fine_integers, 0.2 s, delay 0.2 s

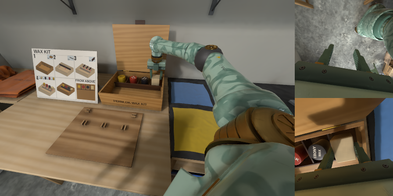R 593 -564 88, 5 -9 -99, -82 -57 1, 53. L 378 240 238, -1 0 -100, -94 -34 1, 54. Base. Head -46 40. Camera 190 -61 440, 53 -55 -64, -72 -70 0
59348,-56394,8771,27327,-14339,1328,5322,37817,23961,23793,25755,-17978,-122,5443,0,0,0,-8018,6989

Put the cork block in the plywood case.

59383,-56391,8548,27324,-14346,1330,4950,37800,23963,23792,25754,-17978,-124,5443,4,-7,1,-8029,7018
